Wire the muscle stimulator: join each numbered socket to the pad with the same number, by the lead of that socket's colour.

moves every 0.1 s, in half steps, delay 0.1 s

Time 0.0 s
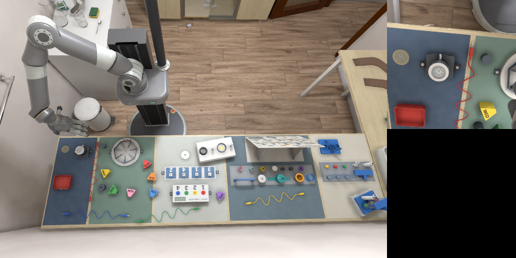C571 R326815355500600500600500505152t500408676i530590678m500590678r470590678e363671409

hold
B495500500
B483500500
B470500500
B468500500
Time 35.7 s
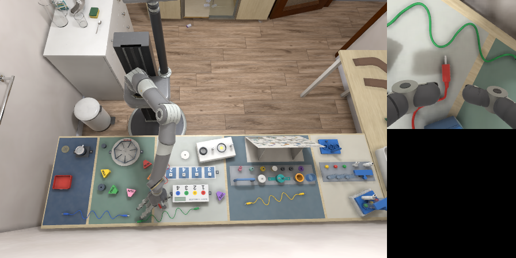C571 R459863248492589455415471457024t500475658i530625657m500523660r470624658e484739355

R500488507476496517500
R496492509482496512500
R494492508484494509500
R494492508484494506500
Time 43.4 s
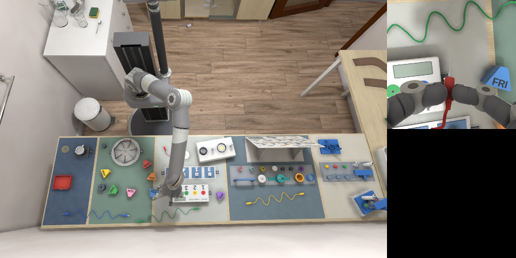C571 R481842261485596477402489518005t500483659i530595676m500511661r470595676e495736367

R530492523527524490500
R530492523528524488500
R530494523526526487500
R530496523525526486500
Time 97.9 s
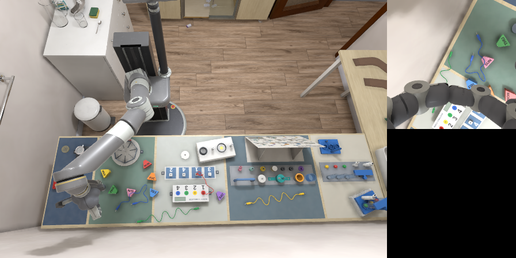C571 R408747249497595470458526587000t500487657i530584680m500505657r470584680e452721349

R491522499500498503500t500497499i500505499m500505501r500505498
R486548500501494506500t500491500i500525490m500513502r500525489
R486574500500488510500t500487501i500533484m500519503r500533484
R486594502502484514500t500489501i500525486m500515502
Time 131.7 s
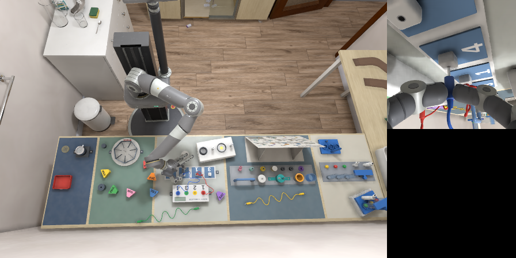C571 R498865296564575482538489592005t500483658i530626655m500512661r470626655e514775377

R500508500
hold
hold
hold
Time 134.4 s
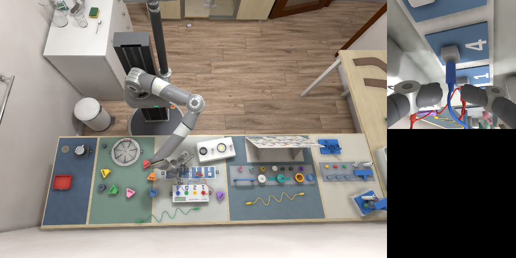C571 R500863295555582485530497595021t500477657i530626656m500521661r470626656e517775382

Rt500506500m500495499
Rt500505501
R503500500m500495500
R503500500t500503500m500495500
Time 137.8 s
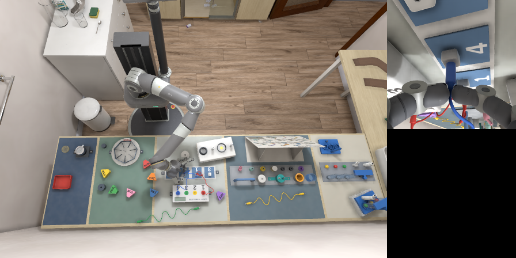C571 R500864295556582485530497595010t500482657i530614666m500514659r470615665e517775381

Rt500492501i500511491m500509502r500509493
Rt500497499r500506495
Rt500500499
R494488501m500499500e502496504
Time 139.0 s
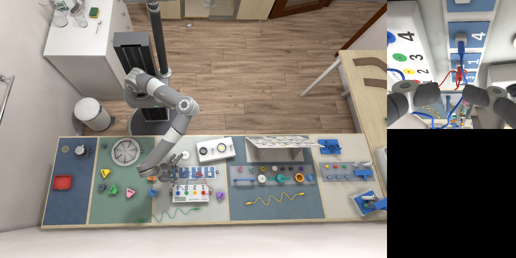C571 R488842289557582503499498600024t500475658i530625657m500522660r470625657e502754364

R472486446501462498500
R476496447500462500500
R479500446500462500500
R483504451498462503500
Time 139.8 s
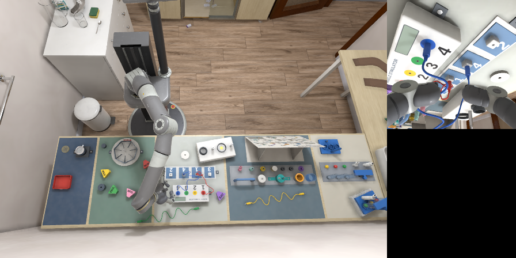C571 R478842268539587529445497584024t500475658i530625657m500522660r470625657e476759341

R489506463486468517500
R488506462484470516500
R488508465483470517500
R488508465481470516500
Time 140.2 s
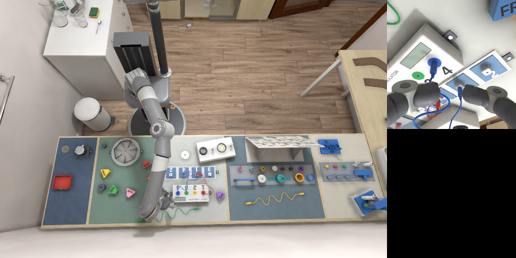C571 R475843259520594527427496568024t500475658i530625657m500522660r470625657e472764338

R490508466481472516500
R489508468480472515500e522512511
R489508468478472514500
R487510466476472513500
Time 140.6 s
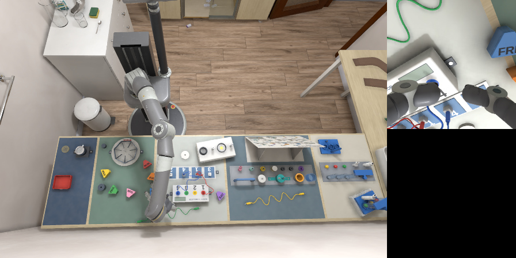C571 R472845252505599516414496551024t500475658i530625657m500522660r470625657e475767339

R487512466476472513500
R484512464475472512500
R486514464473472510500
R485518462474472509500
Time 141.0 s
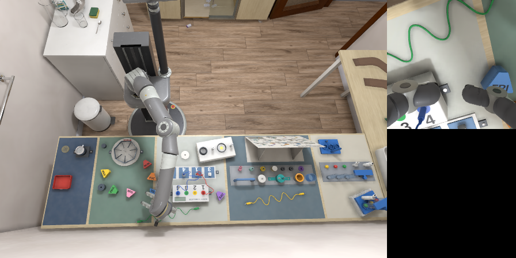C571 R469848243495600498405496531024t500475658i530625657m500522660r470625657e481766343

R483524461473474508500
R482530463474476506500
R485534470478478504500
R489536478483484503500
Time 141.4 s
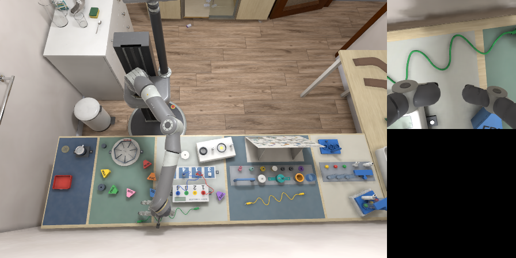C571 R465854235493598479401495513024t500475658i530625657m500522660r470625657e485767345

R492536487489492502500
R496528495
R498514499
R498504499500500500500
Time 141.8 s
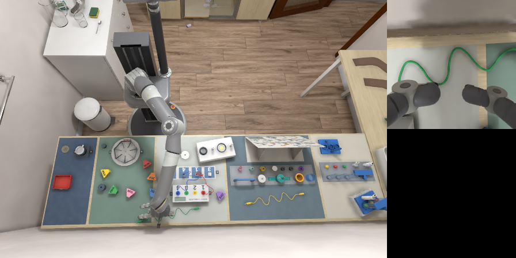C571 R464860233493596474401495509024t500475658i530625657m500522660r470625657e486770345

R500500500
hold
R500516500m500499499
R501544496t500505498i500497503m500492496r500497503e496534495
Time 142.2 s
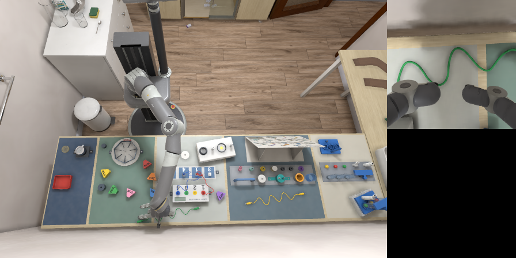C571 R464861233493596474401495509024t500475658i530625657m500522660r470625657e485770345

R500560493t500503500i500499500m500497500r500500501
R499556494t500504499i500498501m500494498r500499501
R498540499t500510496i500497503m500485493r500496504
R497530500t500501500i500504497m500498500r500500499
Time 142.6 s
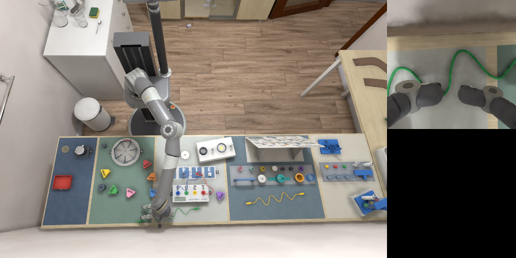C571 R464873232493596475401495509009t500481656i530619662m500513656r470621660e484778343

R500522500t500499502i500505496m500506504r500503497
R502520501i500504496
R500514500m500505502
R500510500
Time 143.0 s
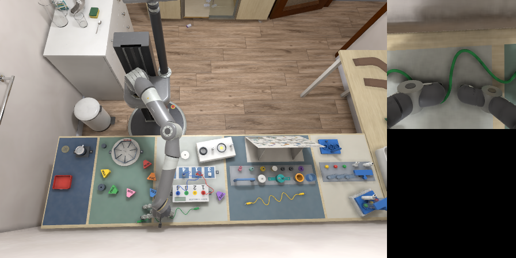C571 R464877232493596475401495509014t500480658i530624658m500518660r470624657e483781343

R500506500t500499500
R500506500t500498501
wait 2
Rt500502501m500496500
Rt500504501m500495500
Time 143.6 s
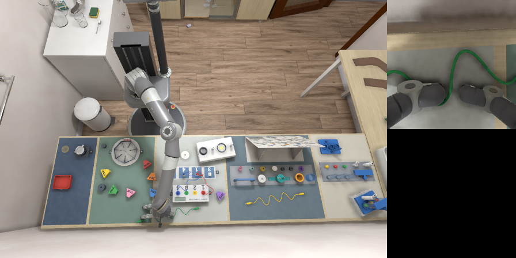C571 R464877232493596474401495509014t500481657i530624657m500518660r470624657e483781343

hold
Rt500503501m500495500
Rt500503501m500495500
Rm500495500
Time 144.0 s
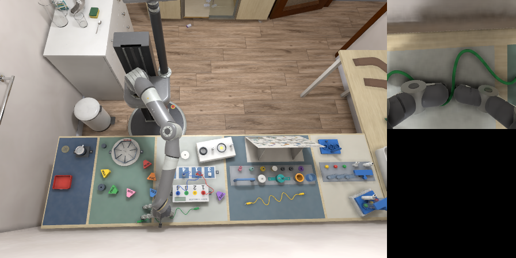C571 R465877232493596474401495509003t500485657i530624657m500511660r470624657e483781343

Rt500503501m500495500
Rt500503501m500495500
Rt500503501m500495500
Rt500504501m500495500
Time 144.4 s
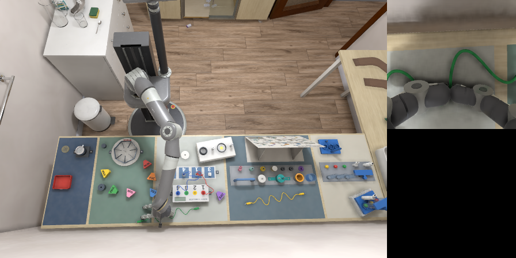C571 R464877232493596474401495509000t500487657i530624657m500507660r470624657e483781343

R497506500
Rt500502499i500500501m500495497
Rt500509494i500495505m500483489r500495505
Rt500516489i500493506m500474480r500493506
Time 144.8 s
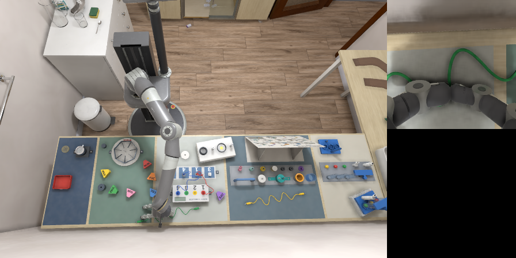C571 R464877232493596474401495509000t500488658i530624658m500506661r470624658e483781343

R497506500t500518488i500491508m500471478r500493506
R498498503i500492506r500492506
R499490504i500492506
R501480506i500492506m500471477r500492506
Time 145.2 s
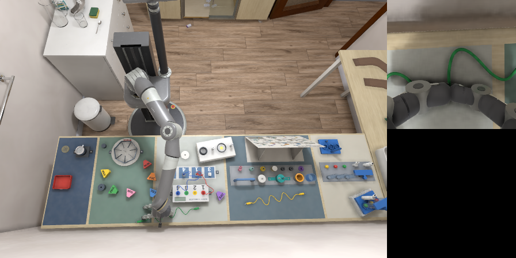C571 R464876232493596475401495509000t500488658i530612667m500506661r470615665e483780343

R500472507t500518487i500492505r500492505
R499454512t500516490m500475481r500492505
R498442513t500512492i500495503m500479486r500492505e520466517
R500460510t500510494i500493504m500483489r500492505e514478512
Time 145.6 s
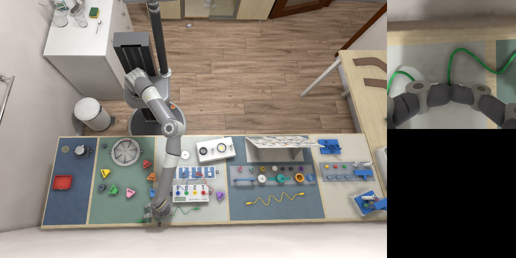C571 R464867234493596474401495509000t500488658i530605672m500506661r470607670e487773346

Rt500512493i500494503m500480487r500492505e502490504
R498502499i500497502m500481487r500492504
Rt500509494i500498501m500484489
Ri500499500
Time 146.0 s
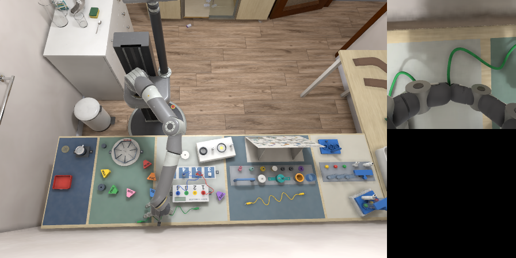C571 R464866235493596474401495509000t500488658i530600675m500506661r470597676e487772346

Ri500501499r500497501
R494498505500498500500i500500499
R481494513500494500500i500498501
R467488523500490500500i500497501
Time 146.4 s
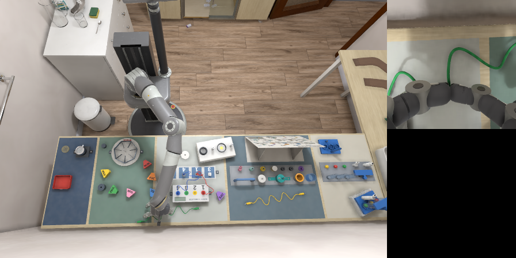C571 R462865236493596474400495507000t500488658i530598675m500506661r470594677e488770346

R453484533500488500500i500496502e506464509
R444484539500484500500t500511493i500497501m500481487r500501500
R439486538500482500500t500513492m500479485
R437486534500482500500t500515490m500476482
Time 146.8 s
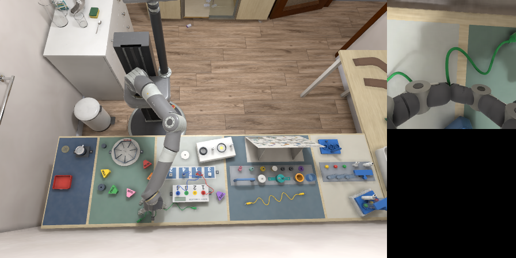C571 R451862244497596473400495495000t500488658i530594676m500506661r470595677e488760348

R434488532502482501500t500516489m500474480
R433490529503480500500t500518487m500472477
R433492526503478500500t500519487m500470476e462466485
R431494522500476500500e458472483
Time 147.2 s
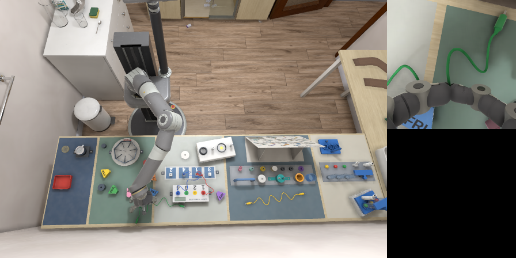C571 R434859251501596473403495477000t500489658i530594676m500506661r470595677e480751346

R430498519500474500500
R430498517502476501500
R434498515502478501500
R442498513500480500500
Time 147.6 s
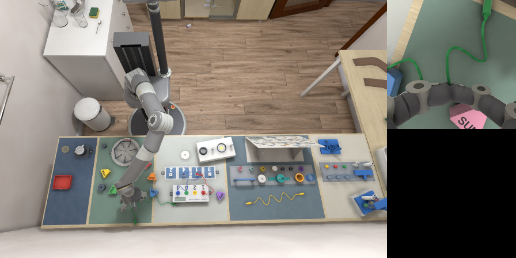C571 R421859254505596474408495462000t500489658i530594676m500506661r470595677e469745342

R457500509501486498500
R474500506500492500500
R490500503500496500500t500517488m500472478r500499500
Rt500514491i500497501m500476483r500498501
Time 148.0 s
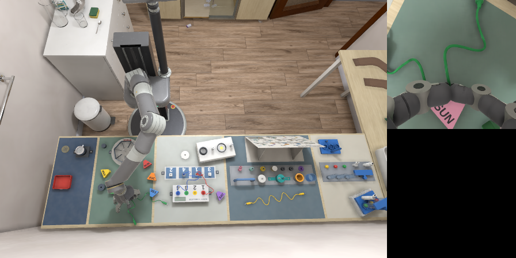C571 R415859256508596475411495455000t500489658i530594676m500506661r470594677e463743340

Rt500511493i500494502m500481487r500496501
Rt500509494i500497501m500484489
Ri500501500r500499500
R501504498i500503499r500502499
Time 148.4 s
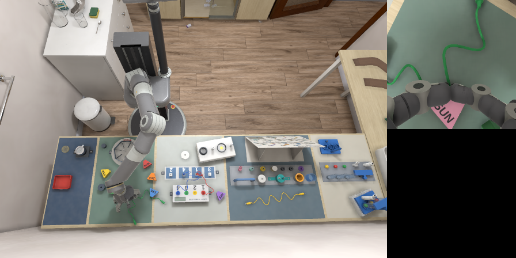C571 R415859256508596475411495455000t500488659i530591678m500506662r470591678e463743340

R503514492r500503499
R505526489i500502499
R506536485e504534488
R506538485
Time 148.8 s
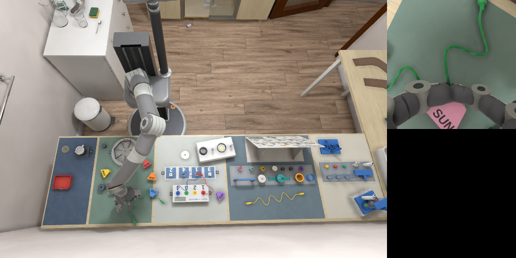C571 R416864253508596475411495455000t500488659i530594677m500506662r470594677e463748338

R506530487
R502518494
hold
hold
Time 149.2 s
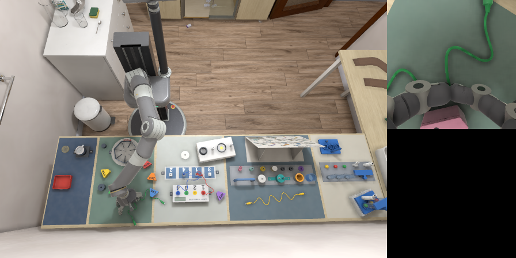C571 R416869252508596475411495455000t500488659i530594676m500506662r470594677e463752337

hold
R502500501t500508495i500503499m500487491r500504498
Rt500499498i500514493m500498495r500515492
Rt500490500i500519489m500512498r500521488
Rt500487501i500521487m500516499r500518489
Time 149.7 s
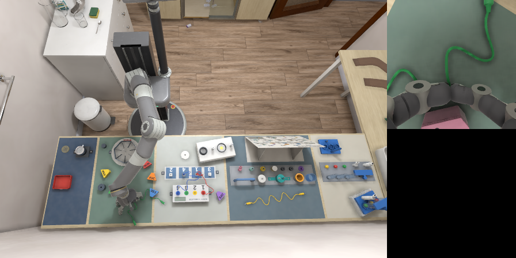C571 R417869252508596475411495455000t500488658i530603673m500507660r470603672e463752337

Rt500488501i500518487m500515501r500516489
Rt500494500i500512491m500508501r500512491
hold
hold
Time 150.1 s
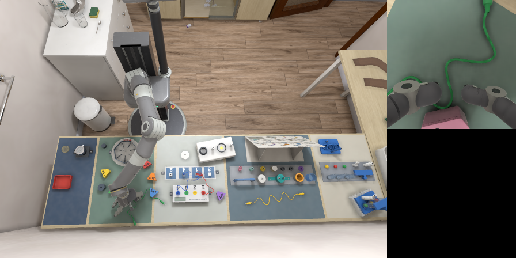C571 R417869252508596475411495455024t500476658i530623658m500522660r470624658e463752337

hold
Rr500502498
R500486503
R499464509
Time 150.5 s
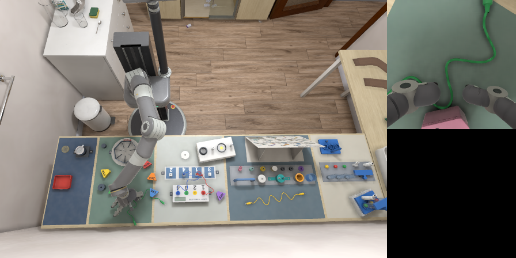C571 R417868252508596475411495455024t500475658i530625657m500523660r470623659e463751337

R506442516496498499500
R517432521490494498500
R534442521482490495500e514430539
R557464520477486491500e511438540
